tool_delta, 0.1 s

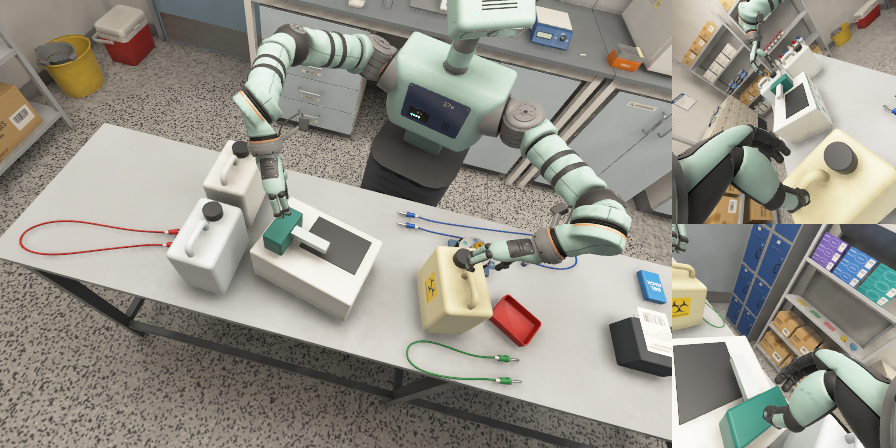R -45 596 413, 21 98 1, 4 0 -100, 28, tips 12 19 104, 20 60 105, 5 60 105. L 374 599 290, 1 100 0, 100 -1 -1, 45, tips 13 -11 105, 20 -68 105, 5 -68 105. Base. Camera 853, 9 85 52, 99 -11 0

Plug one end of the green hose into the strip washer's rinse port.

R500500500500500500501t500499500i499501500m500500500 L491509504500499491493t500496499i500505500m500505500 B500500500
